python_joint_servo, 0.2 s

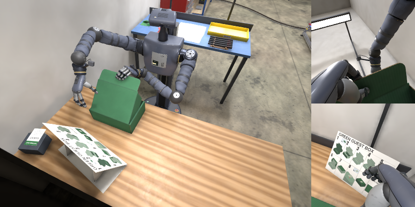R joints -53 145 56 68 121 -53 36, 688 -208 306, -3 38 -93, 100 -6 -5, 90, tips 15 -6 124, 21 100 126, 4 99 125, -13 100 121, -27 97 106. L joints 67 3 -88 118 -47 -84 85, 459 -166 299, 88 -44 -17, -18 2 -98, 0, tips 15 -37 123, 18 -51 125, 4 -49 123, -13 -47 121, -29 -49 109. Torso joints 606. Base. Camera 1107 331 962, -61 -21 -76, -36 93 2
right.servo_j([-0.929, 2.525, 0.983, 1.190, 2.110, -0.917, 0.624])
right.gripper.move(0.090)
right.move_thumb(0.015, -0.006, 0.124)
right.move_index(0.021, 0.100, 0.126)
right.move_middle(0.004, 0.099, 0.125)
right.move_ring(-0.013, 0.100, 0.121)
right.move_little(-0.027, 0.097, 0.106)
left.servo_j([1.164, 0.058, -1.539, 2.059, -0.826, -1.459, 1.481])
left.gripper.move(0.000)
left.move_thumb(0.015, -0.037, 0.123)
left.move_index(0.018, -0.051, 0.125)
left.move_middle(0.004, -0.049, 0.123)
left.move_ring(-0.013, -0.047, 0.121)
left.move_little(-0.029, -0.049, 0.109)
torso.move(0.606)
base.move(0.000, 0.000, 0.000)

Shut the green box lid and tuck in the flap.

right.servo_j([-0.958, 2.524, 0.969, 1.214, 2.091, -0.870, 0.630])
right.gripper.move(0.091)
right.move_thumb(0.015, -0.007, 0.124)
right.move_little(-0.028, 0.099, 0.105)
left.servo_j([1.160, 0.060, -1.540, 2.052, -0.838, -1.456, 1.496])
left.move_thumb(0.016, -0.064, 0.110)
left.move_index(0.020, -0.035, 0.117)
left.move_middle(0.005, -0.043, 0.120)
left.move_ring(-0.013, -0.045, 0.120)
left.move_little(-0.028, -0.048, 0.109)
